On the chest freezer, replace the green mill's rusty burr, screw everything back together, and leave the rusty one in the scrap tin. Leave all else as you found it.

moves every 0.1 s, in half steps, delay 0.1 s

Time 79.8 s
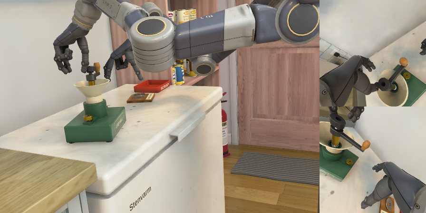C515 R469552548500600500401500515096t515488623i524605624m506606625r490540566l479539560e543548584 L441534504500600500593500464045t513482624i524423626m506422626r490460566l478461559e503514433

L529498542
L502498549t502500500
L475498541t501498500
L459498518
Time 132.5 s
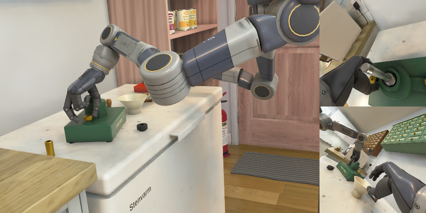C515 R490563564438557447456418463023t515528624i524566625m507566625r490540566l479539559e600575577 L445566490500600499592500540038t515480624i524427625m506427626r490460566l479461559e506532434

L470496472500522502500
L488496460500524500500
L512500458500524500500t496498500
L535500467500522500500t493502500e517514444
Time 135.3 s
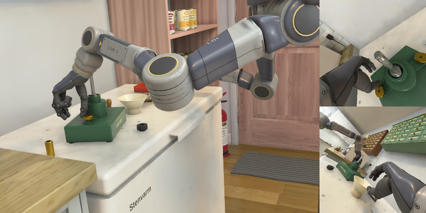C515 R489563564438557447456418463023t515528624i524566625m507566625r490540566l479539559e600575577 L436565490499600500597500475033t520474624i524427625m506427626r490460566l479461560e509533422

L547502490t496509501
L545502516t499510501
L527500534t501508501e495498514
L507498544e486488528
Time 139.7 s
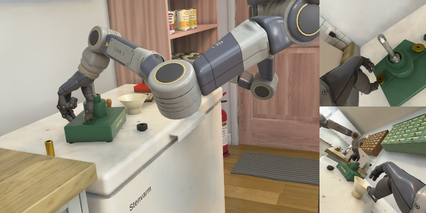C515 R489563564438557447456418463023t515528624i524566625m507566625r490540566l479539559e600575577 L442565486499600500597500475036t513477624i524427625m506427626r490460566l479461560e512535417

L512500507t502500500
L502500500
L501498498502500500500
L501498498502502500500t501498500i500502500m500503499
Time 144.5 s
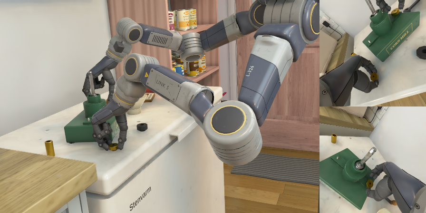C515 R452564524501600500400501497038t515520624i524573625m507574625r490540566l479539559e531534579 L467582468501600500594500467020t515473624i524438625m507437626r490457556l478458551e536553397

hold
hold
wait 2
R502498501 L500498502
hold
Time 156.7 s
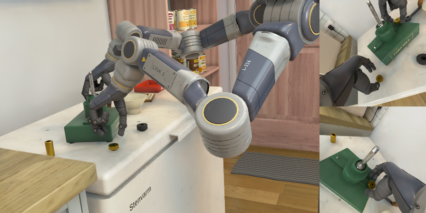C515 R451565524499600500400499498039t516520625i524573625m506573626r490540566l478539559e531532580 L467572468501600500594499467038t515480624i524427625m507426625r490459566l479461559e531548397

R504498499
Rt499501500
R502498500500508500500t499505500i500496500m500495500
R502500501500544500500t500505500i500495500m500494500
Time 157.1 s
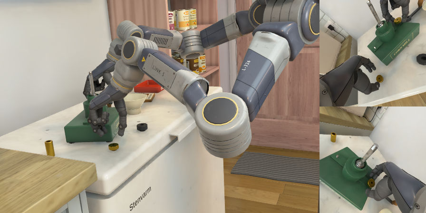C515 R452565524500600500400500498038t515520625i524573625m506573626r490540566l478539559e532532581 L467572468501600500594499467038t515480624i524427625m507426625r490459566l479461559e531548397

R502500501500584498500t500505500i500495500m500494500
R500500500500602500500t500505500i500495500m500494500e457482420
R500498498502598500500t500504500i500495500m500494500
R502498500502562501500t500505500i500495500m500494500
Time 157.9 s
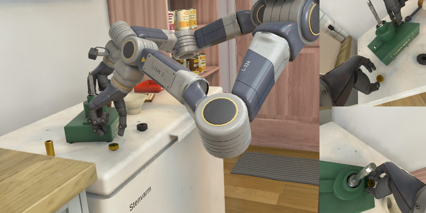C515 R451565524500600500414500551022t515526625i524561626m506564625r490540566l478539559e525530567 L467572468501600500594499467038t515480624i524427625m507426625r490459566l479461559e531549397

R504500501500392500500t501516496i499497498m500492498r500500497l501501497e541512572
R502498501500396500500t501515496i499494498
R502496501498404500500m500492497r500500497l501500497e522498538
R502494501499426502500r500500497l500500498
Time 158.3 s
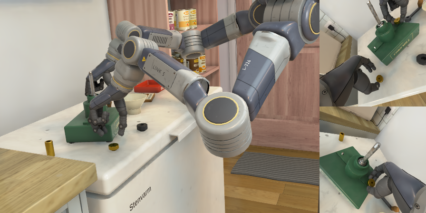C515 R452565524501600500403501475019t516529624i524562625m506564626r490540563l479540557e532532582 L467572468501600500594500467038t515480624i524427625m507426625r490459566l479461559e531548397

R500492502499450502500l500500498e502492508
R500494500498474500500r500500497l500500498
R502496500t500509497i499496499m499493497l500501498
Rr500501497l500501498
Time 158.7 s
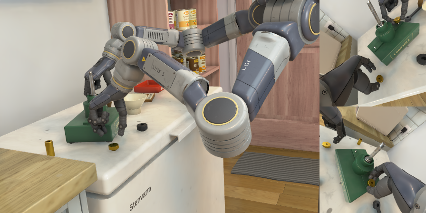C515 R451564524500600500416500446020t516529625i524562625m507564626r490540560l479540554e534530585 L467572468501600500594500467038t515480624i524427625m507426625r490459566l479461559e531548397

Rl500501498
Rt500510498m500494498
Rr499501499l500501499
R504490501 L496488507502502500500t500508500i499492500m500493500
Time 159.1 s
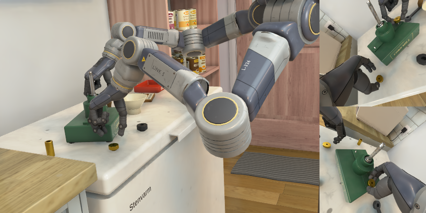C515 R451564524500600500416500446020t515528624i524562625m506563626r490541557l478541552e534530585 L467572468501600500594499467038t515480624i524427625m507426625r490459566l479461559e531548397

R506472500 L484470520508502498500i499491500m500492500e475480508
R516464500500502500500i500497499r500501499 L472452536516502496500t500507500i500493500e461470518
R535474499500508500500 L459440549521502493500
R556488500500516500500 L452436562523502492500
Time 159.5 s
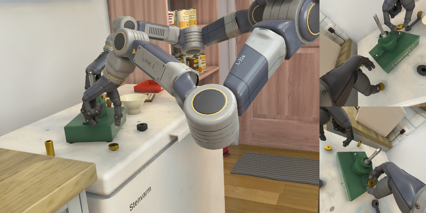C515 R454559524500600500415500447020t515528624i524562625m506563626r490542557l478542551e534529586 L462564474503600508594500466054t515487624i524419625m507418625r490459566l479461559e527545399

R581504500500520500500t499512497i499496499m500493497r500501499 L447438567525502492500
R595518499502522500500t500513497i499495499e539524533 L448446565527502491500
R598534496502526500500e540528529 L453454559525502492500
R592546496500528498500e540538519 L466470554519502495500
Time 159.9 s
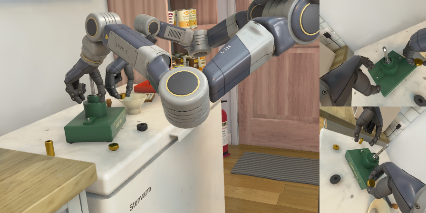C515 R471561524499600500408499462020t515528624i524562625m506564626r490543556l478542551e541532593 L450552489511596527593499464055t515488624i524419625m507418625r490459566l479461559e516538410

R584554498500526498500e540546511 L484494551
R571558497500522500500e536544503 L498512548504500499500
R551558498500516500500 L510522541
R531552499501508498500t500511497i499497499m500493498 L515526533
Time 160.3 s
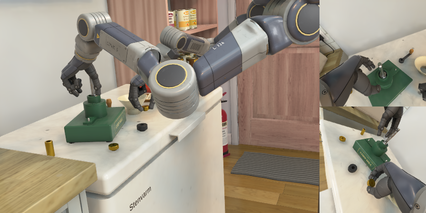C515 R488574523499600500402499479020t515528625i524562625m506564626r490543556l478542551e550542596 L447551500514593533593499463055t515488624i524418625m507418625r490459566l479461559e511535418

R514540499t500510498m500494498 L514524532
R506526499t500509498 L510518522
R502512500500500500500 L507510511
hold
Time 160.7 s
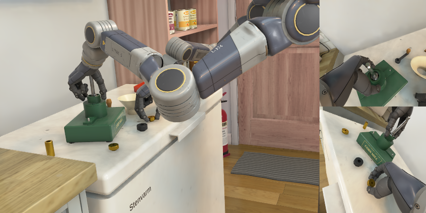C515 R491582523500600500402500481020t515528625i524562625m507564626r490543556l478542551e554547595 L449556506514593533593500463055t515488624i524418625m507418625r490459566l479461559e511538421

hold
hold
hold
R502500500
R501500498
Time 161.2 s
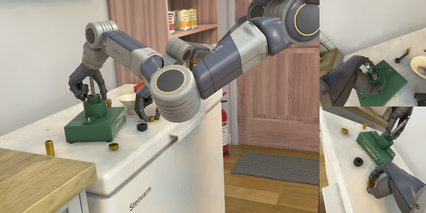C515 R491582523500600500402500482020t515528625i524562625m507564626r490543556l478542551e554548595 L449556506513593533593500463055t515488624i524418625m507418625r490459566l479461559e511538421

L501498498
hold
R502500500
hold
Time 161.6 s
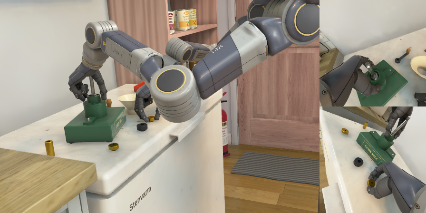C515 R491582523500600500402500482020t515528625i524562625m507564626r490543556l478542551e554548595 L449556506513593533593500463055t515488624i524418625m507418625r490459566l479461559e511538421

Rt500505499i500498500m500497499 L504500499t500494500i500505500m500505500
Rt500501500i500499500m500499500
Rt500499500i500501500m500501500 Li500505500m500505500
Rt500498500i500503500m500503500 L502500501t500496500i500505500m500505500
Rt500497500i500505500m500504500 Lt500496500i500505500m500505500
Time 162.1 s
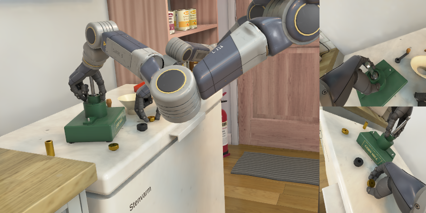C515 R491582523500600500402500481023t514526625i524563626m507565626r490543556l478542551e554548595 L449556506513593533593500463044t515482624i524424626m507423625r490459566l479461559e512539421

Rt500494500i500508500m500508500r500499502l500499501 Lt500496500i500505500m500505500
Ri500508500m500508500r500498504l501498503 Lt500496500i500506500m500505500
Rm500506500r500499503l500499503 Lt500496500i500501500m499500500
Ri500503500m500502499r500499506l501499505 Lt500493499i499503499m499502499
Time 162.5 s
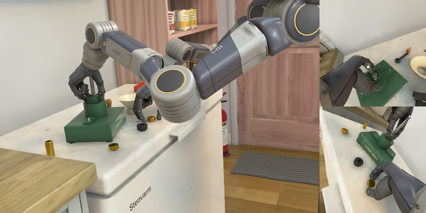C515 R490582523500600500402500481036t514521625i524571626m507573626r490541559l478540553e554548595 L449556506513593533593500463037t515479625i524429626m507427625r490459566l479461559e511539421

Lt501485496i499507498m499506498r500500497l500500498
Rr500500504l500500503 Lt502477494i498512497m500511497
Rr500500502l500500502 L501494498r500500497l501500497
Rr500500502 L501480498t502481495r500500497
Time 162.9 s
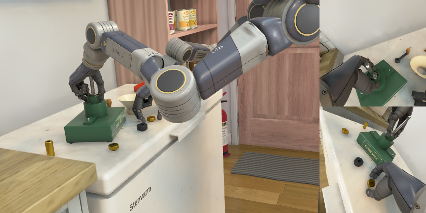C515 R491582523500600500402500481039t514520625i524573626m507573625r490541564l478540558e554548595 L450556506513593533593500463034t515477624i524429625m506428625r490459563l479461557e512539421

L502460500502500501500t501484496i499510498m500508498l501499498e489476499
Rl500500501 L502442501t502482495i499511497m500509497r500500497l500500498
Rr500499501 L504428499t502479494i499512497m500510497r500500497l500500498
L504414499t503478494m500511497l500500498
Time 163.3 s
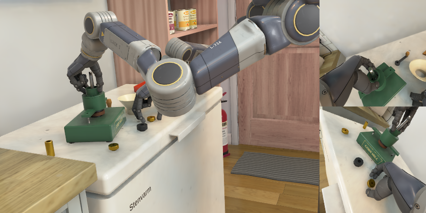C515 R490582523500600500402500481039t514520625i524573626m507573625r490541565l478540559e554548595 L449548506513593534593500463034t514477624i524429625m506428625r490459560l479461555e510535421

R502488500 L502406500r500499497l500499498
R502464500 L502406500l500499498e481440513
R496444499 L502408500e483440515
R483438498496500499500 L501412498e487442514
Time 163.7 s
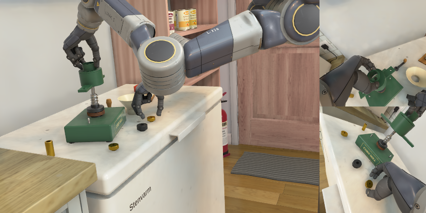C515 R490577523500600500402500482039t514520625i524573626m507573625r490540566l478540559e553546595 L449529506513593534593500463034t514477624i524429625m506428625r490459557l479460552e506524423

R464442497489502499500 L504426491500498500500r499499499l500499499
R441448496481502497500 L502446477500494500500
R424452494474502496500e475482490 L499468455500488500500
R412452495470502497500e469478485 L499484428500480500500
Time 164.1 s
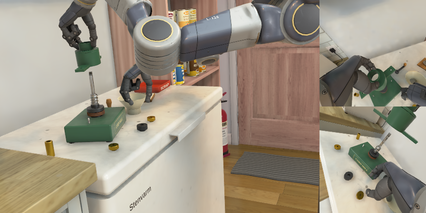C515 R480565522502599489402500482039t514520625i524573626m507574625r490540566l478540559e547541594 L449515503512593534594500466034t515477624i524429625m506428625r490458556l478459551e504514424

R408450494470502495500 L499496407500474500500
R408448494470502495500 L498506395500470500500
R416452494470502497500 L499520397500468500500e530524437
R431460495475502498500 L500540409500466500500e533534442
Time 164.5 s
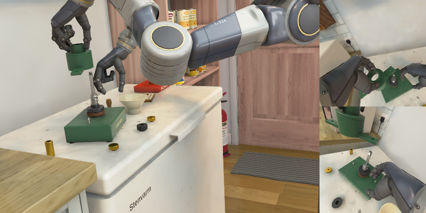C515 R459554520506594467401501484039t514520625i524573626m507574625r490540566l478540559e539536589 L448516482505593536599500486034t515477624i524429625m506428625r490458556l478459551e508516413

R448476490481502499500 L501562430500466500500e534548454
R467496477487502499500 L502582450500466500500e533558469
R483514467 L503594464498466500500e532562482
R498522466 L503598472498468500500e532562488
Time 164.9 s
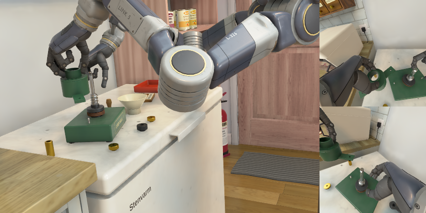C515 R449550516508589455401501484039t514520625i524573626m507574625r490540566l478540559e533533583 L447532468495593536599500513034t515477624i524429625m506428625r490458556l478459551e516527402

R508524465 L504600476500470500500e532560494
R509524469 L504602476500470500500e533560500
R508518475 L503594479498472500500e532554502
R505510488 L502582485500480500500e527546508
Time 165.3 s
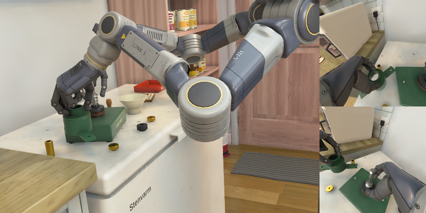C515 R449556508507589455401500485039t514520625i524573626m507574625r490540566l478540559e532535579 L447556462487593534593500536034t515477624i524429625m506428625r490458556l478459551e524541400

L504564491500488500500e522536507
L503544497e514522505
L504526501e507512504
L502508500e501504504
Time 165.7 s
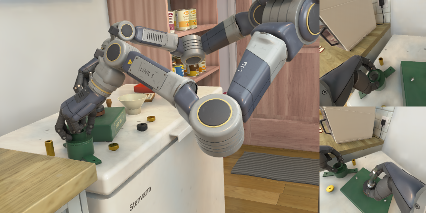C515 R449557507507589455401500485039t514520625i524573626m507574625r490540566l478540559e532536579 L447568460484593533590500543034t515477624i524429625m506428625r490458556l478459551e529550401

Le498498500
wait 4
R504498501
hold
hold
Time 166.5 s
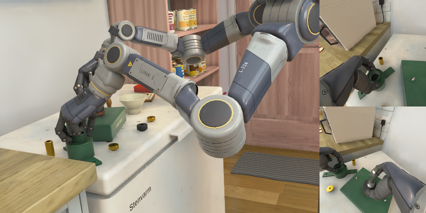C515 R449556507507589455401500485039t514520625i524573626m507574625r490540566l478540559e532536579 L447570460484593532590500543034t515477624i524429625m506428625r490458556l478459551e530550401

R504498501t501505499i500496500m500497500 Lt503482495i498510498m500509497
Rt501507500i500494500m500495500 L502500501t501493499i499504499m500503499
Ri500494500 Lt500501500i500499500m500499500
Rt500504500i500494500m500495500 Lt500502500i500498500m500498500
Rt500505500i500494500m500495500 Lt500503500i500497500m500497500
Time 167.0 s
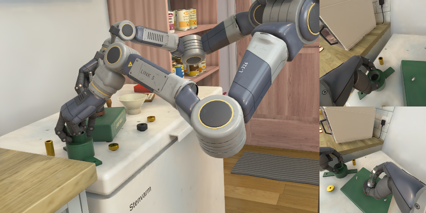C515 R450556507507589455401500485030t515525625i524569626m507570625r490540566l478540559e532536579 L447570460484593532590501543035t515478624i524429625m506428625r490458556l478459551e530550401

Rt500505500i500494500m500495500 Lt500504500i500496500m500496500
Rt500505500i500494500m500495500 Lt500509500i500491500m500490500r500502503l501502502
R502498501t500500499i500499499m500498500 Li500493500m500489500r500502506l501502505
Rt500505498i499497498 Lt500505500m500490500r500500505l501502505
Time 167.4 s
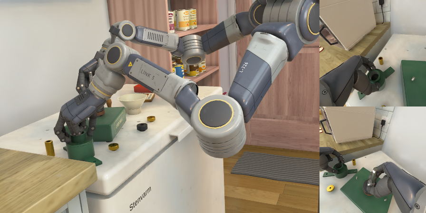C515 R450556507507589455401500485019t515529625i524563626m507564626r490540566l478540559e532536579 L447570460484593532590501543046t515483624i524423625m506423625r490458557l478459551e530550401

Rt501510497i499495498m499497498r500500498l501500498 Lr500500503
Rt501513497i499493499m499495498r500500497 L504498501m500501500r500500502l500500502
Ri499493499r500500497l501500497 L505498503m500504500r500500502l500500502
Rr500500497 Lr500500502
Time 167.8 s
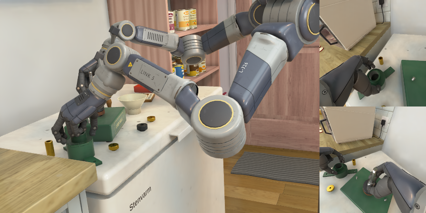C515 R450556507507589455401500485017t515531624i524562626m506564625r490540564l479540558e532536579 L447570460484593533590500543057t515488624i524419625m506414625r490460562l479461556e530550401

Ri498493497m500495498r500500497l500500498 Lr500500502l500500502
Rr500500497l500500498 Lm500502500r500500502
hold
R502492501r500500497l500501498 L502486501m500502501
